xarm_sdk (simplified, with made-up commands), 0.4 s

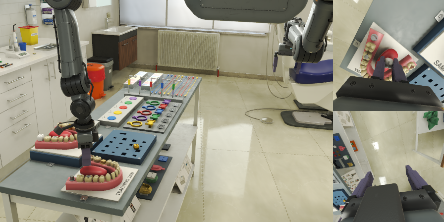R 605 -213 305, 0 0 -100, 0 -100 0, 94. L -73 492 76, 0 0 -100, 89 45 0, 23. Base. Camera -1032 -28 690, 91 22 -37, 24 -97 3
right.set_servo_cartesian([605.3, -212.7, 304.9, -180.0, 0.0, 0.0])
right.set_gripper_position(850)
left.set_servo_cartesian([-73.5, 491.6, 76.3, -179.9, -0.2, 116.9])
left.set_gripper_position(209)
base.move(0.0, 0.0, 0.0)

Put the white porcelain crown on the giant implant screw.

left.set_servo_cartesian([-137.0, 513.8, 79.7, -179.9, -0.1, 102.5])
left.set_gripper_position(179)
